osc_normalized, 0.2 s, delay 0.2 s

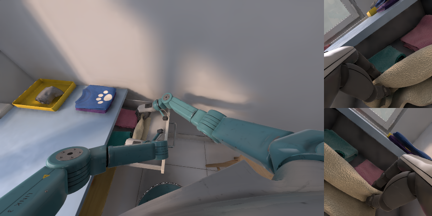R 575 -26 620, 3 41 -91, 38 84 39, 6, tips 15 30 126, 21 50 126, 4 51 127. L 424 51 621, 27 16 -95, -43 -86 -27, 5, tips 16 -32 126, 20 -52 126, 5 -51 127. Base. Head -20 54. Camera 181 -25 1246, 55 -20 -81, -34 -94 0

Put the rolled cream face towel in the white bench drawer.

[0.000, 0.001, 0.008, -0.031, 0.012, 0.000, 0.68, -0.006, -0.148, 0.021, 0.007, 0.155, 0.026, -0.003, 0.141, 0.018, 0.000, 0.002, 0.001, -0.017, 0.021, 0.000, 0.69, -0.004, 0.141, 0.026, 0.010, -0.154, 0.030, -0.005, -0.141, 0.019, 0.000, 0.000, 0.000, 0.000, 0.000]
